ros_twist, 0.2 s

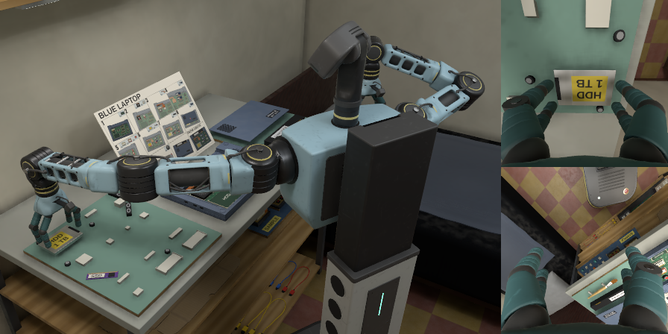R 300 -291 1043, 0 0 -100, 20 98 0, 112, tips 19 -66 131, 19 66 131, -19 66 131, -19 -66 131. L 402 681 879, 0 -1 -100, -49 87 -1, 86, tips 19 51 131, 19 -51 131, -19 -51 131, -19 50 131. Base. Camera -769 718 1740, 74 -41 -53, -48 -88 0

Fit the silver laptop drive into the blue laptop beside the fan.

right_twist: {linear: {x: 0.000, y: 0.000, z: 0.000}, angular: {x: 0.00, y: 0.00, z: 0.00}}
right_gripper: {position: 0.112}
right_thumb: {thumb_x: 0.000, thumb_y: 0.000, thumb_z: 0.000}
right_index: {index_x: 0.000, index_y: 0.000, index_z: 0.000}
right_middle: {middle_x: 0.000, middle_y: 0.000, middle_z: 0.000}
right_ring: {ring_x: 0.000, ring_y: 0.000, ring_z: 0.000}
left_twist: {linear: {x: 0.002, y: -0.002, z: -0.046}, angular: {x: 0.04, y: 0.02, z: 0.00}}
left_gripper: {position: 0.085}
left_thumb: {thumb_x: 0.000, thumb_y: 0.000, thumb_z: 0.000}
left_index: {index_x: 0.000, index_y: 0.000, index_z: 0.000}
left_middle: {middle_x: 0.000, middle_y: 0.000, middle_z: 0.000}
left_ring: {ring_x: 0.000, ring_y: 0.000, ring_z: 0.000}
cmd_vel: {linear: {x: 0.000, y: 0.000}, angular: {z: 0.00}}
